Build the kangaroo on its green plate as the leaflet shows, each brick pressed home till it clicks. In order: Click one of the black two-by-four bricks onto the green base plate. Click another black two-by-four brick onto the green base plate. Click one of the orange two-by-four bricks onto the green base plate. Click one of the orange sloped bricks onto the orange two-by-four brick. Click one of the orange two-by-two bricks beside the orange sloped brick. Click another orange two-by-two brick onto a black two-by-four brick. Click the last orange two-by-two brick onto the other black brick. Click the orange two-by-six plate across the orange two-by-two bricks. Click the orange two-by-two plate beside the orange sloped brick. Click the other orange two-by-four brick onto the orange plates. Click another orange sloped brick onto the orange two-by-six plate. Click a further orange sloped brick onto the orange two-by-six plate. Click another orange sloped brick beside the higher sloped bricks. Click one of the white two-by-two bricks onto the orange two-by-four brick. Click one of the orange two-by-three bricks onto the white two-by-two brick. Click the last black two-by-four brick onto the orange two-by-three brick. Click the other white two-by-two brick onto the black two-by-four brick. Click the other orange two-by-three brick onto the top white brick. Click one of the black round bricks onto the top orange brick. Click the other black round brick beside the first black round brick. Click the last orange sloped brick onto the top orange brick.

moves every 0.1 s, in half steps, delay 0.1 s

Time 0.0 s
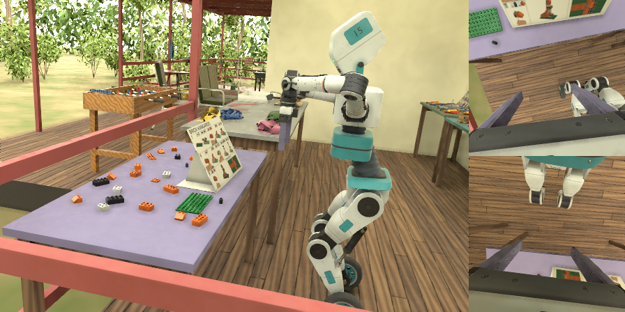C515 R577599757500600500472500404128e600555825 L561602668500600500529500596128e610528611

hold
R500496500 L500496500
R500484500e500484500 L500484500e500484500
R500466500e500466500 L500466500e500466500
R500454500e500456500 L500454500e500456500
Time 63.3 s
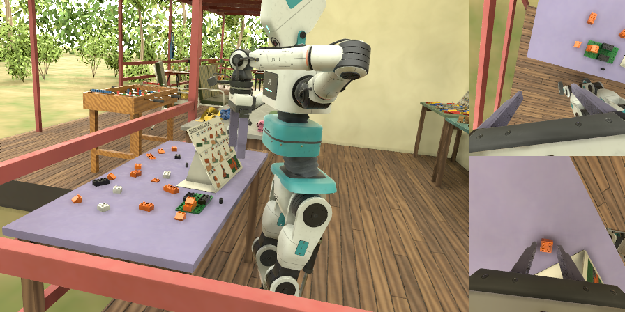C515 R509652780490599493552500415053e575540774 L506578540500600500484500599128e574504510

R500514500
R500508500
hold
hold
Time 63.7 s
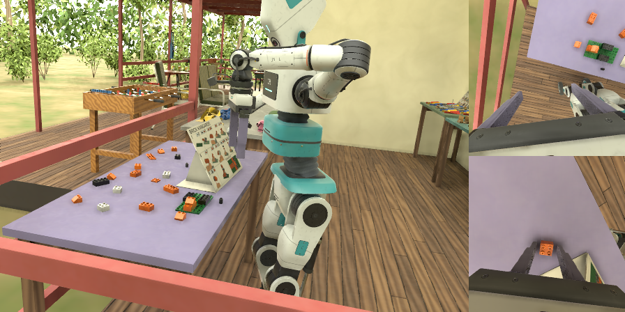C515 R509654780490599493552500415053e573540774 L506578540500600500484500599128e574504510

R500500500500500500460
R500500500500500500460
R500500500500500500460
R500500500500500500460
R500500498500500500469
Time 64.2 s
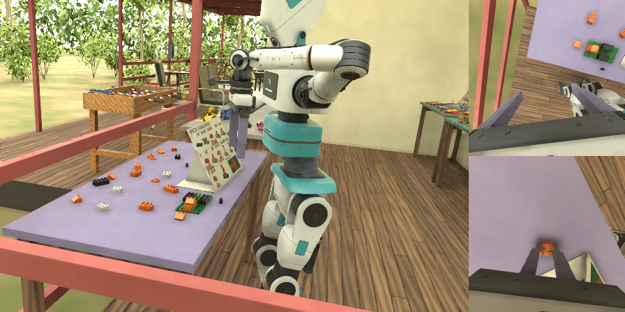C515 R508654780490599493552500415031e573541774 L506578540500600500484500599128e574504510

Re507506498
hold
hold
hold
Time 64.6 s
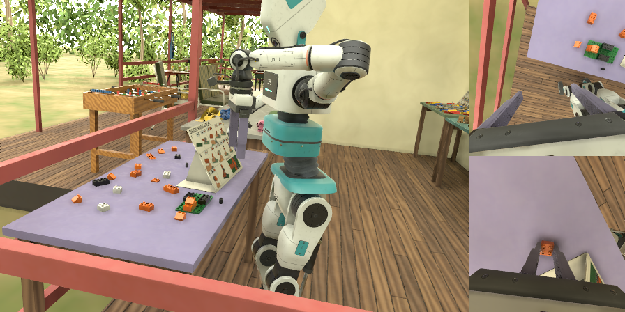C515 R509654780490599494552500415031e574541774 L506578540500600500484500599128e574504510

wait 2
R500476502500498500500
R500448500500496500500
R502420492500484498500e536482488
R503398488500470500500e541478485
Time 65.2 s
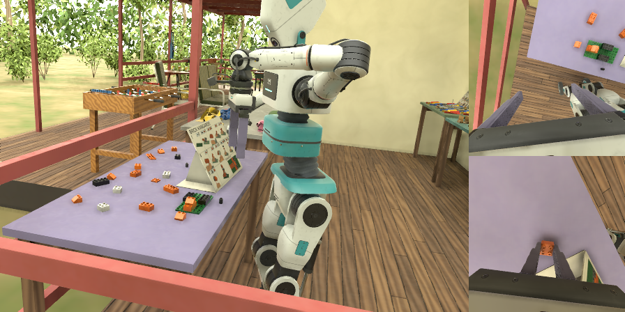C515 R509647780490599493555500416031e579539772 L506578540500600500484500599128e574504510

R503384486500460500500e536474486
R504378484499454498500e528476486 Le500502500
R502376482499448498500e519480490 Le500500500
R502378482498446500500e512482493
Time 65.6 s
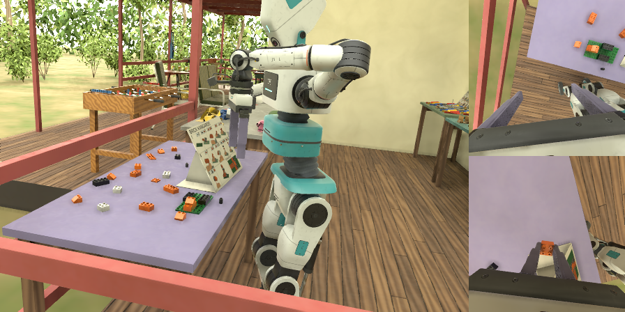C515 R509621777492599491578501437031e586533769 L506578540500600500484500599128e574504510

R501378478498444500500e505486497
R500382467499440498500e491490504
R492400442499436498500e479496511
R484426416499436498500e463498517
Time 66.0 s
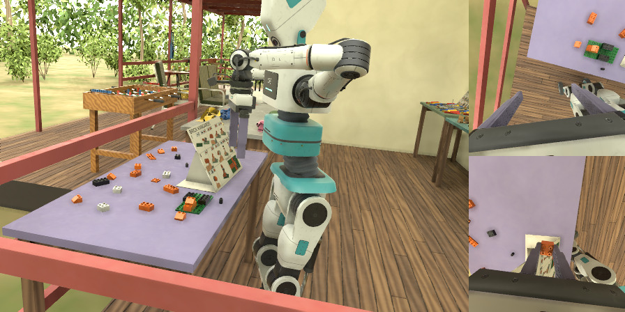C515 R509598772496599489595501470031e586531769 L506578540500600500484500599128e574504510

R479464396498434500500e450498520
R475498385498432500500e438504524
R472520380498430500500e421504526
R470530381498430500500e405506526
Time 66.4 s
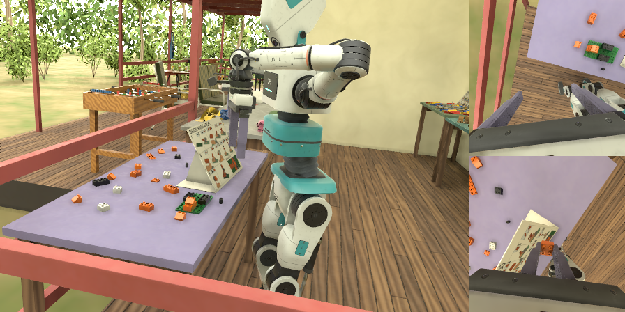C515 R505589751502599489598500519031e577531773 L506578540500600500484500599128e574504510

R470532381498430500500e389506522
R471532384498428501500e373510512 Le501494502
R471534384498428501500
R471532384498430501500
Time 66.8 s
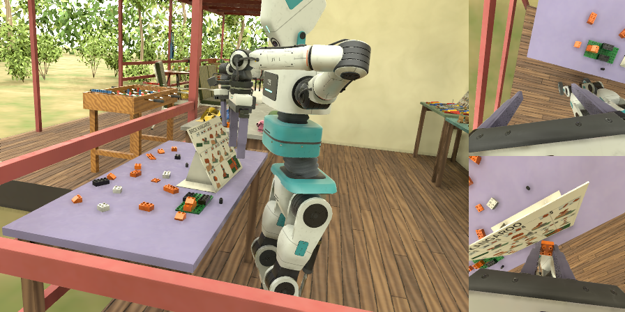C515 R499595726508599492575499567031e552533778 L506578540500600500484500599128e574504510

R471532384498430500500
R469532385498428500500
R469534385498428501500e352524424
R471532386498430501500e367524411
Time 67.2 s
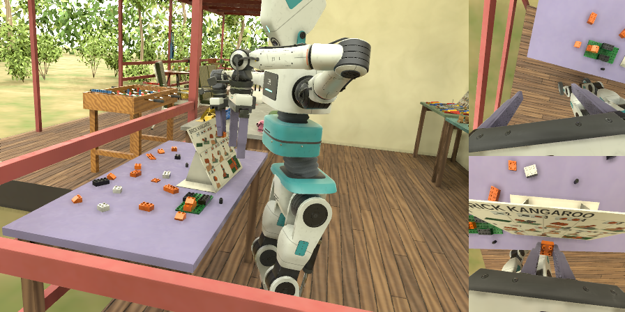C515 R493603700512599497529499596031e517538770 L506578540500600500484500599128e574503510

R469530385498432501500e380526394
R469532385498434501500
R468534387500434502500
R468534387500436502500
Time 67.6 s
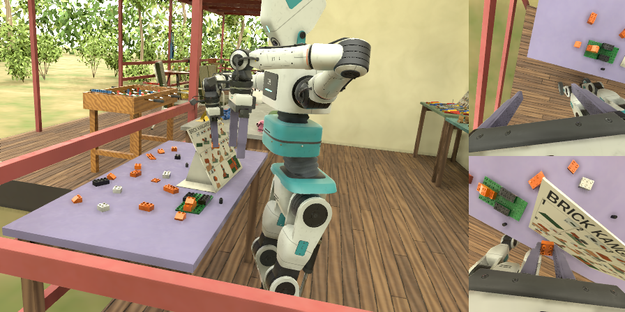C515 R485610672512599504471500596031e485545741 L506578540500600500484500599128e574503510

R467532385498438501500
R465532384498440501500
R465532384498442501500
R466534387498446501500
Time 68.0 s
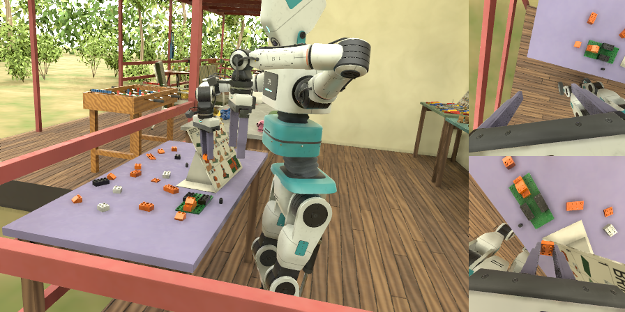C515 R479618647509599509431500572031e475549712 L506578540500600500484500599128e574503510

R466540387498448501500
R465546390498450501500
R469562408498456501500
R476574430498464501500
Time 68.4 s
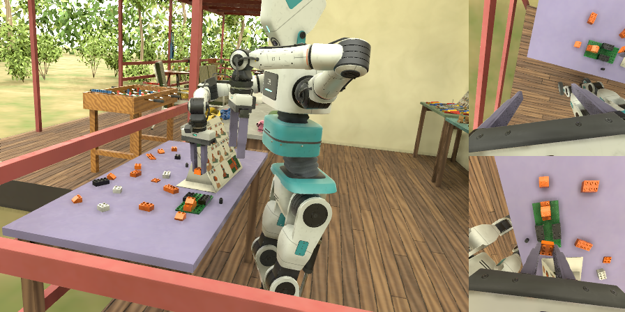C515 R472627623506599512409501540031e476553687 L506578540500600500484500599128e574503510

R485570461498474501500
R491556487499484504500
R494532500
hold
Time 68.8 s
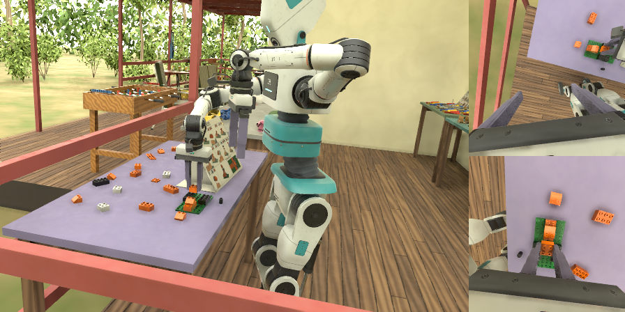C515 R470639615503599512403500524031e479557680 L506578540500600500484500599128e574503510

R497502503
hold
hold
hold
R500516502
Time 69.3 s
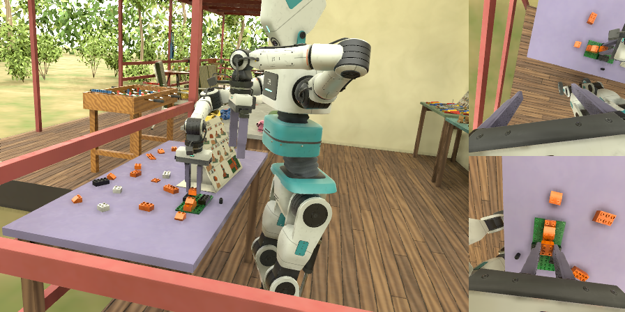C515 R470641616502599512403500524031e479558680 L506578540500600500484500599128e574504510

R500530502
R500528498
R499518496
hold
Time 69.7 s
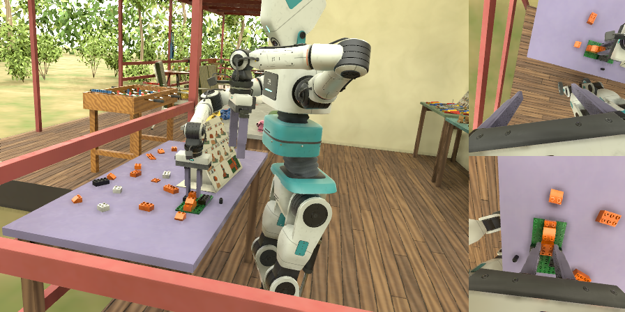C515 R470646616503599512403500524031e480561679 L506578540500600500484500599128e574504510

R499504498
R500504498
R500508500
R500512500
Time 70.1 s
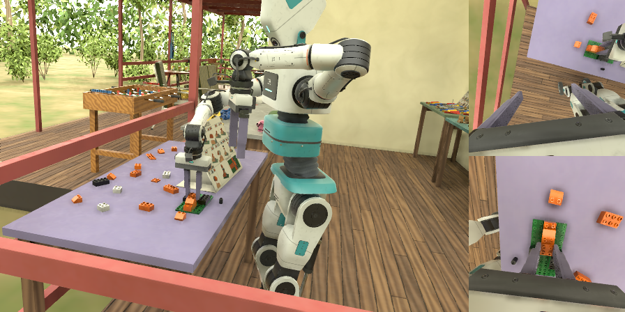C515 R470647615503599512403500524031e481561679 L506578540500600500484500599128e574504510

R500514500
R500512500
hold
R500506500
R500502500
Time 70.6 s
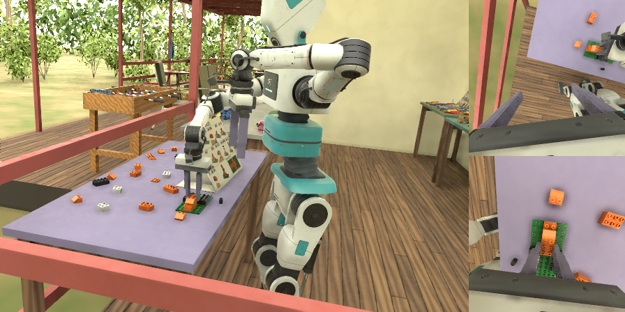C515 R470648615503599512403500524031e481562678 L506578540500600500484500599128e574504510

hold
hold
R500502500500500498515
R500502500500500498509
hold
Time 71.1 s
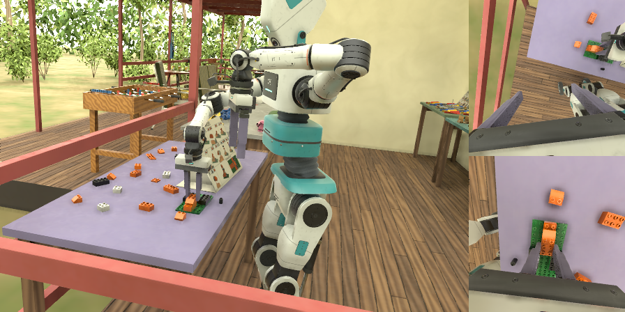C515 R470648615503599512403500524031e481562678 L506578540500600500484500599128e574504510

hold
hold
hold
R500496500
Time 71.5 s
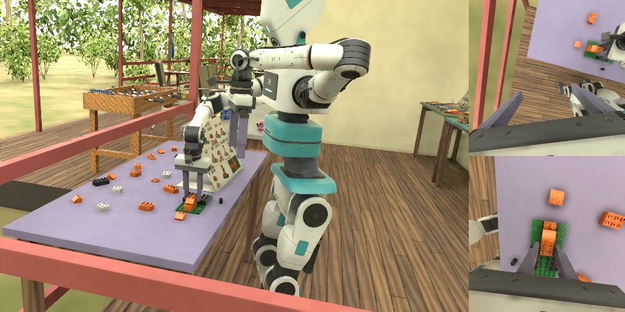C515 R470648615503599512403500524040e481562678 L506578540500600500484500599128e574504510

R500476500
R495456505
R470448528500496500500
R445454556500494500500
